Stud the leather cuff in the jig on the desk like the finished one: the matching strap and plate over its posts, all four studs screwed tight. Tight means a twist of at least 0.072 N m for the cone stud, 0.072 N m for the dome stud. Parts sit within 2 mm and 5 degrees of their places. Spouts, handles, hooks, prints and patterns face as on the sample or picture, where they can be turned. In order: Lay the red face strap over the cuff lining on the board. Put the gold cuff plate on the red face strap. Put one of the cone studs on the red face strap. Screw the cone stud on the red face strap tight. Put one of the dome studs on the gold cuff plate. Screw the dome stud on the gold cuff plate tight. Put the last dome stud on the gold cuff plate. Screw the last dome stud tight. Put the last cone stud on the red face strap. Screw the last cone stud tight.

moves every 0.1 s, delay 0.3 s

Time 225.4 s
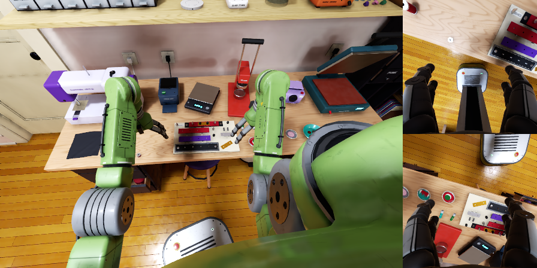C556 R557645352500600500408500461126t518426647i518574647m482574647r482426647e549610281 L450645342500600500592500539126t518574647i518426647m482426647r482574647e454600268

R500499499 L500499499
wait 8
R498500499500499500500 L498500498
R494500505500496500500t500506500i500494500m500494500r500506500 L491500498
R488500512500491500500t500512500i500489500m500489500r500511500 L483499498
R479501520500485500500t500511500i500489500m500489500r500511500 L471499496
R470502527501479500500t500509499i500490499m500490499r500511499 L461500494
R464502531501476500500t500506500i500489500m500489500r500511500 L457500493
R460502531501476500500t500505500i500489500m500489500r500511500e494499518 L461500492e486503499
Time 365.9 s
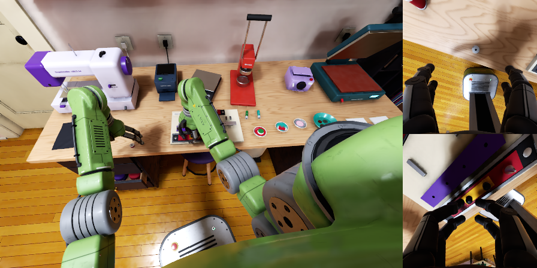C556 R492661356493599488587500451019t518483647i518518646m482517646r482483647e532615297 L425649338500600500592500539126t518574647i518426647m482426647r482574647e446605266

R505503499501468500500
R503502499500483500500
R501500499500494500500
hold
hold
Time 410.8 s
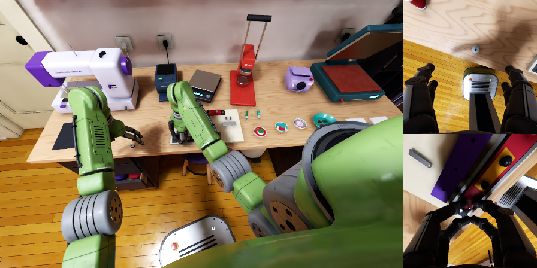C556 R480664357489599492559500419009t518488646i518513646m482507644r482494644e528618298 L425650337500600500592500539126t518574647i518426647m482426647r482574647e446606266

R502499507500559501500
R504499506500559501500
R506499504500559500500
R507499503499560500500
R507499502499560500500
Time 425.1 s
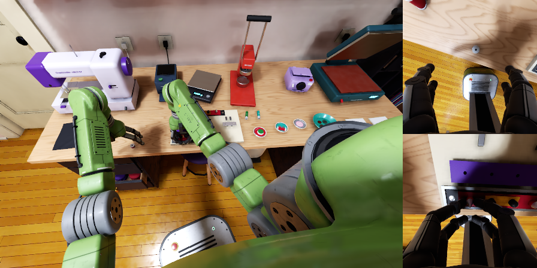C556 R484664355501599486600500508010t518487647i518514646m482510646r482489645e526608300 L425650338500600500592500539126t518574647i518426647m482426647r482574647e446606266

R496500504500552500500m500498499
R497500504500552500500t501505498i500495498m500499500r500501500
R498500505500553500500t501504498i500496499m500501500r500499500
R499500506500553500500t501503499i500497500m500502501r500498501
R500501506500553499500t500503499i500498500m500502501r500498501
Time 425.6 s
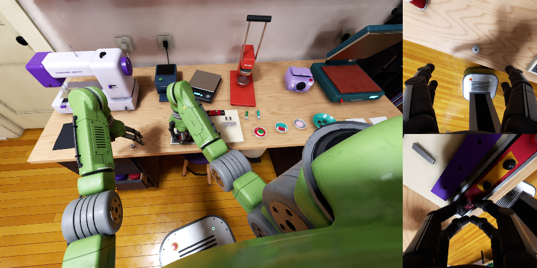C556 R480664357489599492559500420009t518488647i518513646m482506645r482492645e528618298 L425650338500600500592500539126t518574647i518426647m482426647r482574647e446606266

R501502505500553498500
R502502505499551498500m500502500r500498500
R502501504499544499500t500502499i500498499m500502500
R502501503499535499500
R502501501499520499500t501503499
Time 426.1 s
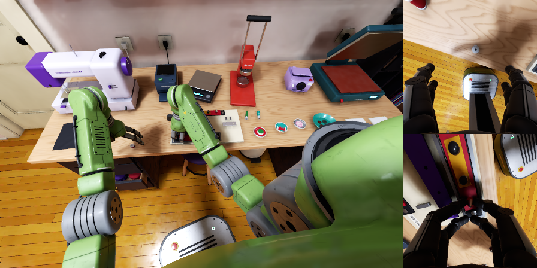C556 R480664361488599504474500403010t518488647i518514647m482508646r482491646e528624296 L425650338500600500592500539126t518574647i518426647m482426647r482574647e446606266

R501501499500507500500t501506498i500494498m500496499r500504499
Rt501506498i500492497m500495498r500505498
Rm500495498
R501501498499500500500
R502501498499506500500
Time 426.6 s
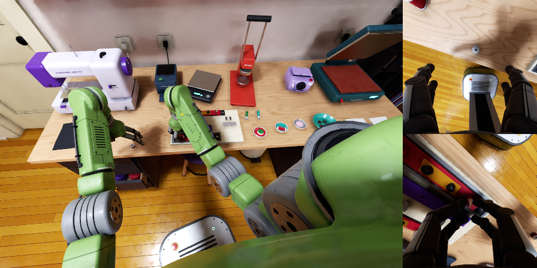C556 R481664363493599508429500429010t518488647i518514647m482509646r482490645e527625297 L425650337500600500592500539126t518574647i518426647m482426647r482574647e446606266

R502501499500513500500
R502501499500516500500
R503501499500515500500
R502501498500509500500
hold
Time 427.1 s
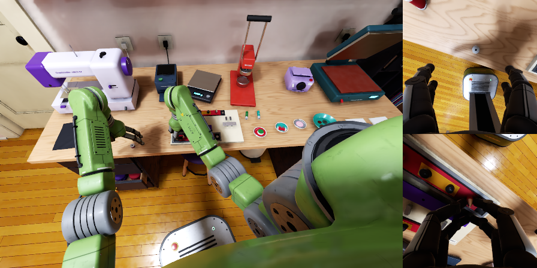C556 R481664363493599509423500437010t518488647i518513646m482506644r482492644e527626297 L425650337500600500592500539126t518574647i518426647m482426647r482574647e446606266

R500501498
hold
Rt501508497i499490496m500495498r500504498
Rt501514494i499481492m500487494r500513494
R500502499t501521489i499471485m500477487r500523488
Rt501522489i499471484m500477487r500523487
R500501498499500500500t500522489i499471484r500523487
R501501498499503500500i499471484m500478487
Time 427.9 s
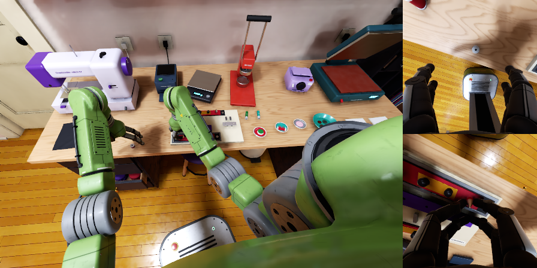C556 R482664363495599510414501449008t518488647i518513646m482505644r482494644e527626297 L425650338500600500592500539126t518574647i518426647m482426647r482574647e446606266

R502501498500509501500
R504501499500527500500
R507502499500547500500
R508502498500556500500
R507502497499557500500
